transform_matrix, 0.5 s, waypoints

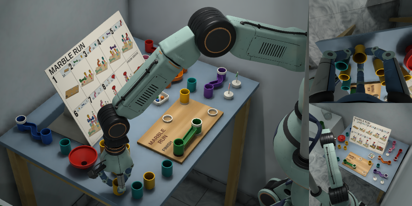R 351 486 41, 0 0 -100, 82 -58 0, 28, tips 0 -23 145, 18 10 144, -19 11 144. Base. Camera -347 1207 1202, 47 -60 -65, -80 -61 -1
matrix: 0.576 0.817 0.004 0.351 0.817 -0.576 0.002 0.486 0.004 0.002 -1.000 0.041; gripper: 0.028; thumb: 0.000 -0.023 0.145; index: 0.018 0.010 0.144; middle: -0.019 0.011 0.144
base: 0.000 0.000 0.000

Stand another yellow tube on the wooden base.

matrix: 0.569 0.822 0.004 0.354 0.822 -0.569 0.002 0.471 0.004 0.002 -1.000 0.072; gripper: 0.012; thumb: 0.000 0.002 0.130; index: -0.013 -0.007 0.122; middle: 0.012 -0.007 0.122
